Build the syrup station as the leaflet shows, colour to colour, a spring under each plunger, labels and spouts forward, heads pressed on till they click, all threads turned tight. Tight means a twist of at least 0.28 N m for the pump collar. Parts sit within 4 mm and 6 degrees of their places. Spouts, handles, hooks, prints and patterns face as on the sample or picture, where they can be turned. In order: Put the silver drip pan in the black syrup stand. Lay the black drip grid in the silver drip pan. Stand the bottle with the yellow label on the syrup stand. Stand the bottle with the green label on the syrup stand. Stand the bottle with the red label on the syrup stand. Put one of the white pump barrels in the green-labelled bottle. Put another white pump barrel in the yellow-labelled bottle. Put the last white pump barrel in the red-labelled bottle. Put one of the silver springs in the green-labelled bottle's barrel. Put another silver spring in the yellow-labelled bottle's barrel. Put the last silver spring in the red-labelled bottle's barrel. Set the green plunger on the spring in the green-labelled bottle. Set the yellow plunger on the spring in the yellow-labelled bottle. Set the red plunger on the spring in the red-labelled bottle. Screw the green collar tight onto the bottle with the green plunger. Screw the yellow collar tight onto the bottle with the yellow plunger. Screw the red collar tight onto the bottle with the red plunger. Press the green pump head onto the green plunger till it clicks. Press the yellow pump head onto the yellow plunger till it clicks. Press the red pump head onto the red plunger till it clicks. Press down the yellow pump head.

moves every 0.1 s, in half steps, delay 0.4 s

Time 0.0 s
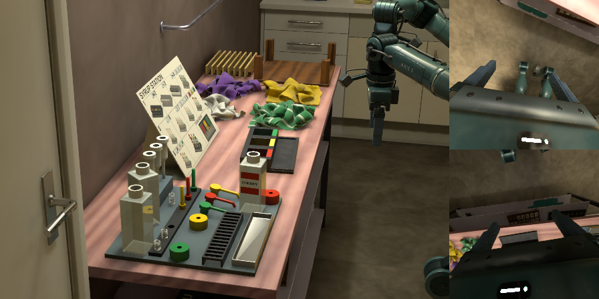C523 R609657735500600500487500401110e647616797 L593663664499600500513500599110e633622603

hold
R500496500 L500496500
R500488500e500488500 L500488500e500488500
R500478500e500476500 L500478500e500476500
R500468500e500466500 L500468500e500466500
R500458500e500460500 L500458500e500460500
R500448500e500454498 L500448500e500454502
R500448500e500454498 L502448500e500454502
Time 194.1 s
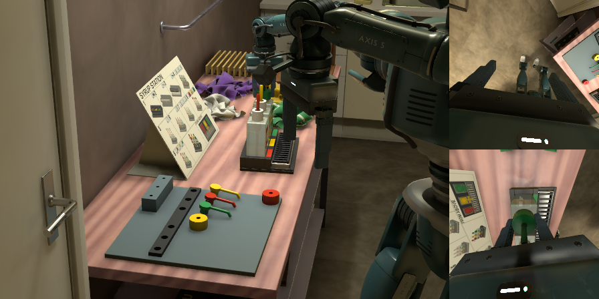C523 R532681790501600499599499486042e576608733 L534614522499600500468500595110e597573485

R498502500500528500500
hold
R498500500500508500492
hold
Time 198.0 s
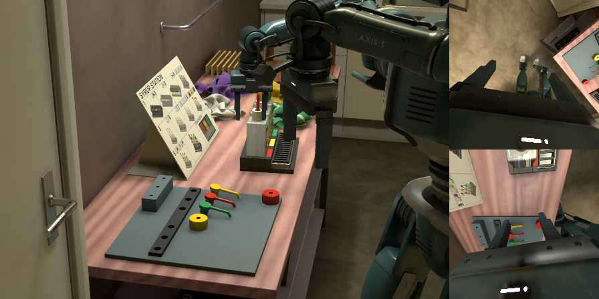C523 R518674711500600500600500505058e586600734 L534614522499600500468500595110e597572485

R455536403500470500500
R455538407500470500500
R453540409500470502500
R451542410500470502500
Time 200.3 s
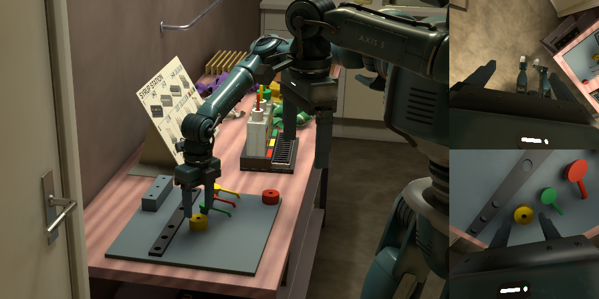C523 R486707650500600501571500571058e530623703 L534614522499600500468500595110e597573485

R500532500
R500534500
R500530500
R500522500
R500512500
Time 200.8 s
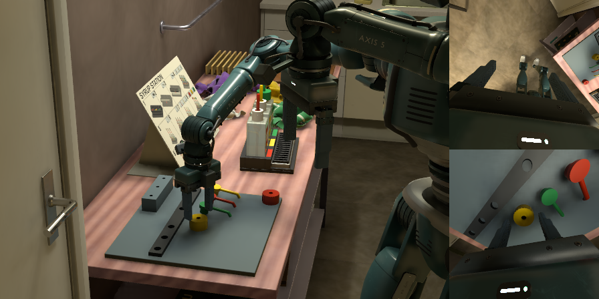C523 R486710650500600501571500571058e530625701 L534614522499600500468500595110e597573485

hold
hold
R500500500500500500484
hold
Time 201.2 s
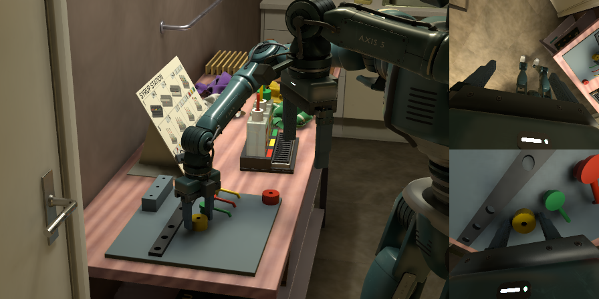C523 R486716650500600501571500571058e529627700 L534614522499600500468500595110e597573485

hold
hold
R500500500500500500497
hold
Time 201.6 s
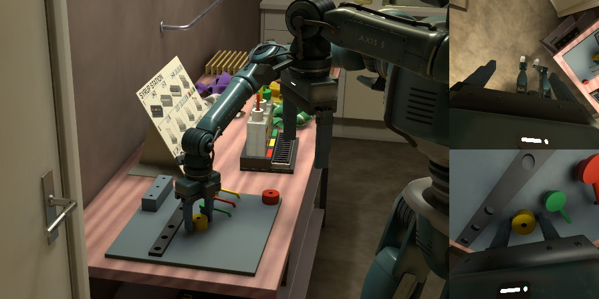C523 R486716650500600501571500571047e529627700 L534614522499600500468500595110e597573485

hold
R500480502500496500490
R502458506500488500490
R507438522500478500490
R513428540500468500500
R520428557500462500500
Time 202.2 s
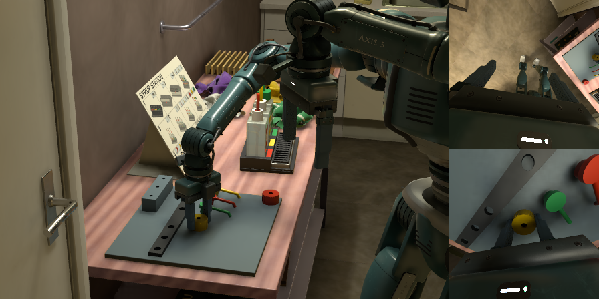C523 R486715650500600501570500572042e529627701 L534614522499600500468500595110e597573485

R524434565500462498500
R524440571500462498500
R526446573500462500500
R528450575500462500500
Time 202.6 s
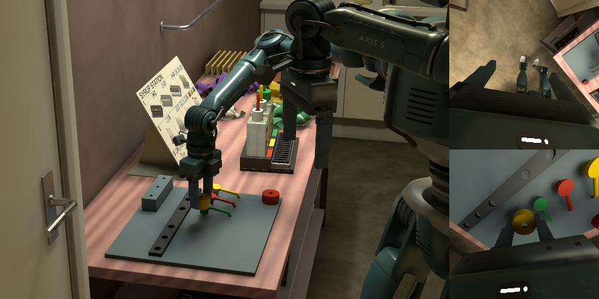C523 R489700658499600500552500585042e535619710 L534614522499600500468500595110e597573485

R528452577500462500500
R528454579500460500500
R528456579500460500500
R528458579502462498500
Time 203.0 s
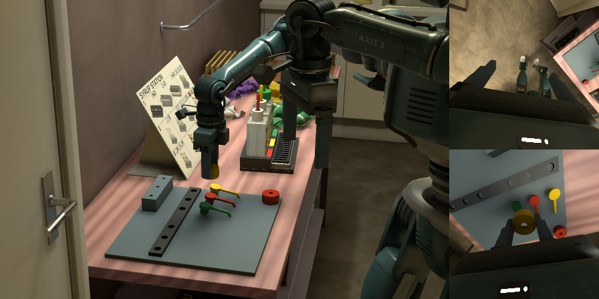C523 R494688674499600500526500597042e548612721 L534614522499600500468500595110e597573485

R530458581502462498500
R530458583500462500500e567488522
R528460583500460500500e567492518
R530462583500460500500e560494512
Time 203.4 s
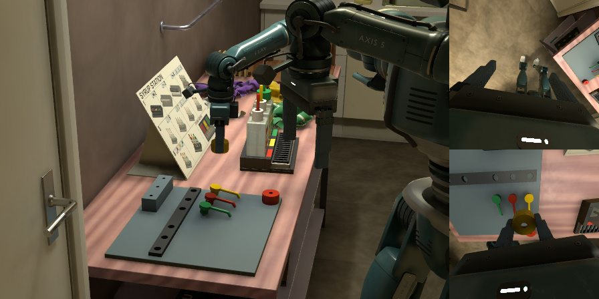C523 R501678691499600500497500600042e563607729 L534614522499600500468500595110e597573485

R530462583500460500500e560494510
R530464583500462500500
R530464583502462498500
R529466585502462500500
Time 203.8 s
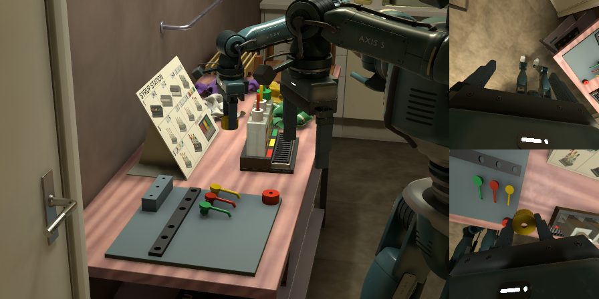C523 R507669709499600500468500595042e577604733 L534613522499600500468500595110e597573485

R529466585500460500500
R531468585500460500500
R531472585502462500500
R529476587502462500500e522500499
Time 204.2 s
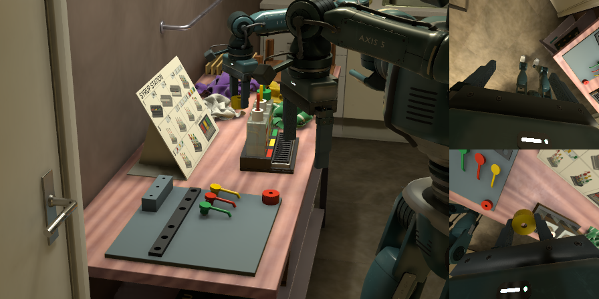C523 R514662727499600500443500582042e588603734 L534614522499600500468500595110e597573485

R529480587500460498500e514502498
R531486589500460498500e506504500
R531494585502462500500
R528512577502464500500
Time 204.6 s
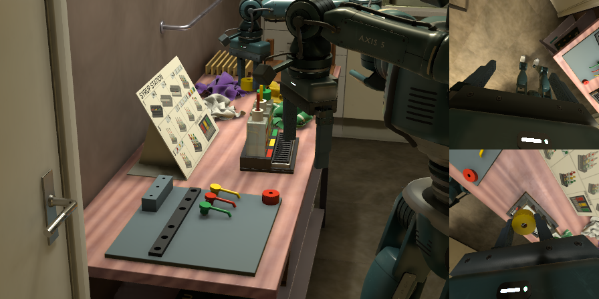C523 R521655745499600500422500562042e594602734 L534614522499600500468500595110e597573485

R524528563502468500500
R513538538500476500500
R505536518500484500500
R502522506502492500500
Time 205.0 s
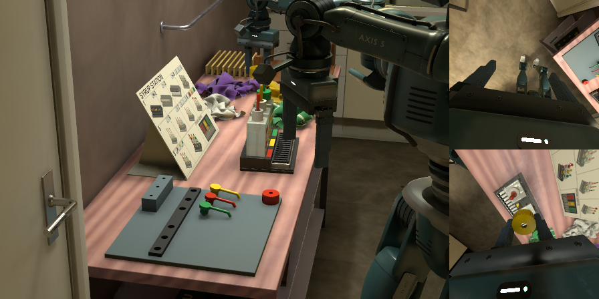C523 R527655764500600499408500538042e595602734 L534614522499600500468500595110e597573485

hold
R500500500500500500500
hold
hold
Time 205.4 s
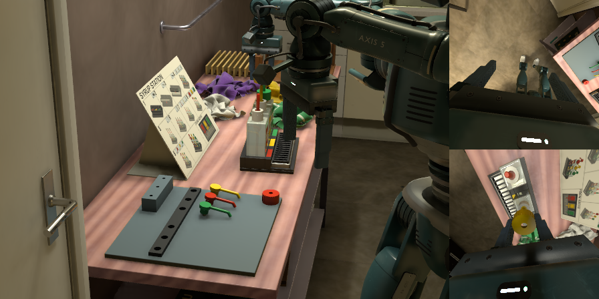C523 R529661769500600500403500526042e595603734 L534614522499600500468500595110e597573485

R500508500
R500518498
R500522498
R500522500
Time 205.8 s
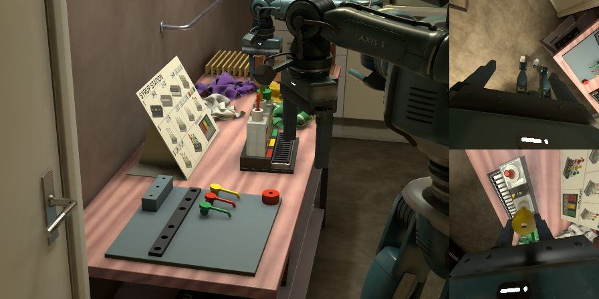C523 R529662769500600500403500526042e595603734 L534614522499600500468500595110e597573485

R500518500e500508500
R500514500e500508500
R500512500e500506500
R500510502
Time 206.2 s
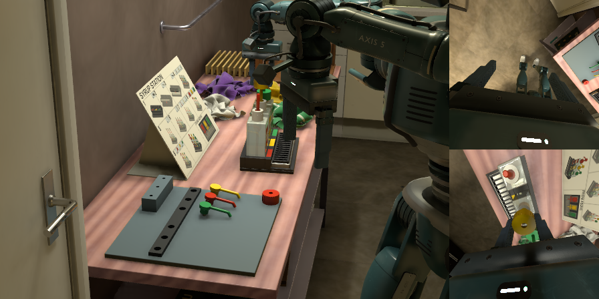C523 R529666769500600500403500526042e595604734 L534614522499600500468500595110e597573485

R500508500
R500508500
hold
hold
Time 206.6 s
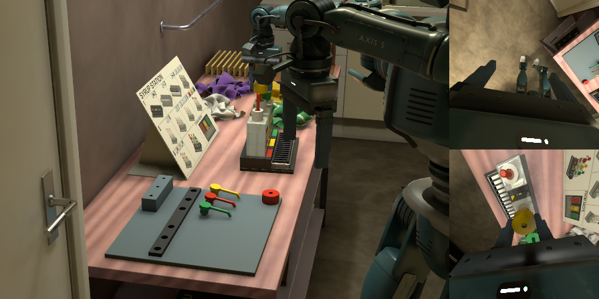C523 R529669769500600500403500526042e594605734 L534614522499600500468500595110e597573485

hold
R500504500
R500510502
R500518502
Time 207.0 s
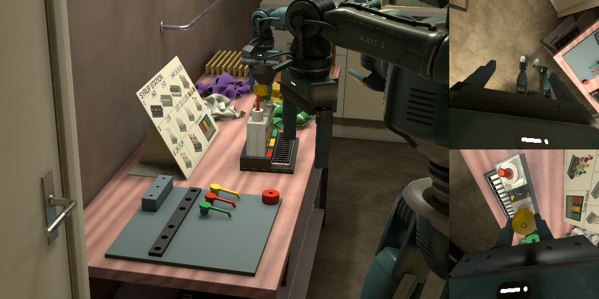C523 R529670769500600500403500526042e594605734 L534614522499600500468500595110e597573485

R500522500
R500522500
R500518500
R500514500
R500514500
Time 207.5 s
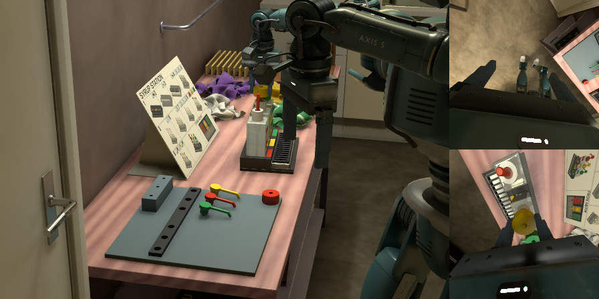C523 R529673769500600500403500526042e594605734 L534614522499600500468500595110e597573485

R500514500
R500512500
R500510500
R500508500
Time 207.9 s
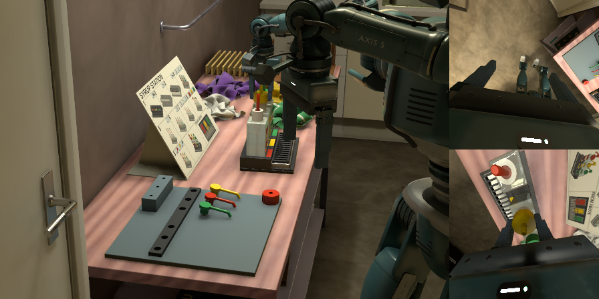C523 R529676769500600499403500526042e593606734 L534614522499600500468500595110e597573485

hold
hold
R500504500500546500500e500504502
R500504500500590500500
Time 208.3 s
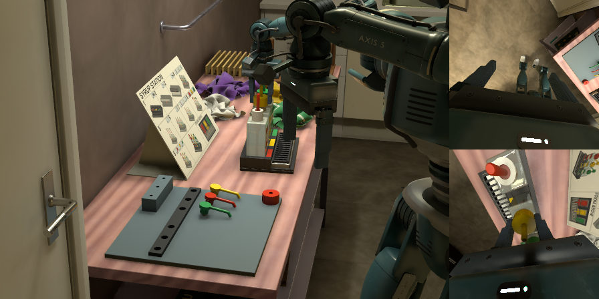C523 R529679769500600500403500526042e592606734 L534614522499600500468500595110e597573485

R500504500500608500500
R500504500500610500500e498502502
R500502500500612500500
R500502500500612500500
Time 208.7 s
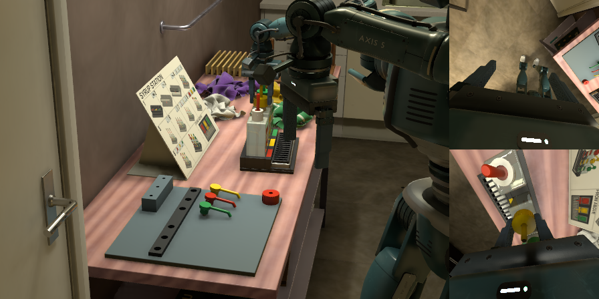C523 R529679769500600500412500547042e592606734 L534614522499600500468500595110e597573485

R500502500500612500500e500496500
R500502500500610500500
R500502500498608500500
R500502500500608500500e498496500
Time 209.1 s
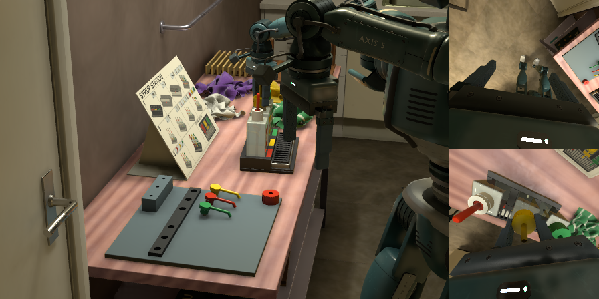C523 R529679769500600500473500596042e592605734 L534614522499600500468500595110e597573485

R500502500500608500500
R500502500500610500500e500500500
R500502500500610500500
R500502500500610500500
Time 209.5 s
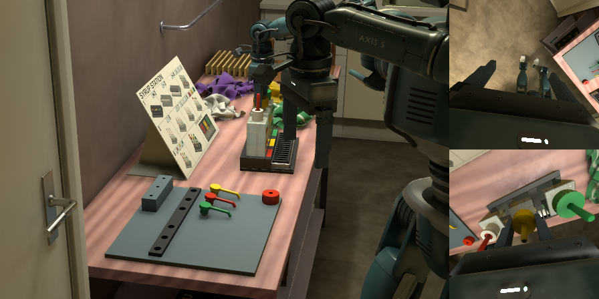C523 R529679769500600499553501585042e592604734 L534614522499600500468500595110e597573485

R500502500500610500500e498494500
R500502500500610500500
R500502500500610500500e498498500
R500502500500610500500
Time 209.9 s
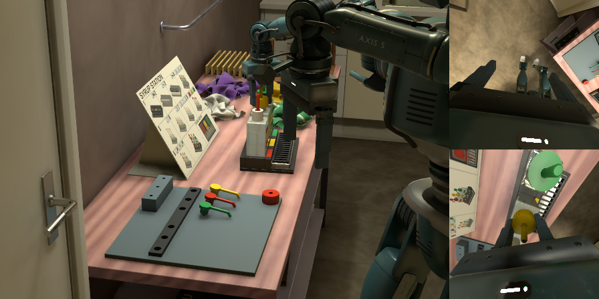C523 R529679769500600500598500520042e591603734 L534614522499600500468500595110e597573485

R500502500500610500500
R500502500500610500500e500500500
R500502500500610500500
R500502500500602500500
